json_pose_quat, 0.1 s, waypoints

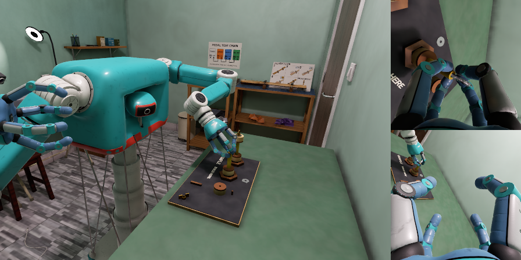R 237 -442 328, 72 69 -7, 69 -72 -1, 76, tips 0 -45 123, 44 0 123, 0 44 123, -44 0 123. L 475 -25 114, 72 -21 -66, 64 57 52, 11, tips 0 8 121, 15 0 123, 0 -16 123, -8 0 120. Base. Camera 603 -716 469, -33 87 -37, 93 37 3
{"right": {"position": [0.237, -0.442, 0.328], "rotation": [0.256, -0.680, -0.270, -0.632], "gripper": 0.076, "thumb": [0.000, -0.045, 0.123], "index": [0.044, 0.000, 0.123], "middle": [0.000, 0.044, 0.123], "ring": [-0.044, 0.000, 0.123]}, "left": {"position": [0.475, -0.025, 0.114], "rotation": [0.401, 0.455, 0.788, 0.101], "gripper": 0.011, "thumb": [0.000, 0.008, 0.121], "index": [0.015, 0.000, 0.123], "middle": [0.000, -0.016, 0.123], "ring": [-0.008, 0.000, 0.120]}, "base": [0.000, 0.000, 0.000]}

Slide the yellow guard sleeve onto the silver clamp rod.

{"right": {"index": [0.045, 0.000, 0.123], "middle": [0.000, 0.045, 0.123], "ring": [-0.045, 0.000, 0.123]}, "left": {"position": [0.475, -0.025, 0.115], "rotation": [0.399, 0.458, 0.787, 0.107], "gripper": 0.067, "thumb": [0.000, 0.046, 0.124], "index": [0.047, 0.000, 0.124], "middle": [0.000, -0.048, 0.124], "ring": [-0.047, 0.000, 0.124]}, "base": [0.000, 0.000, 0.001]}
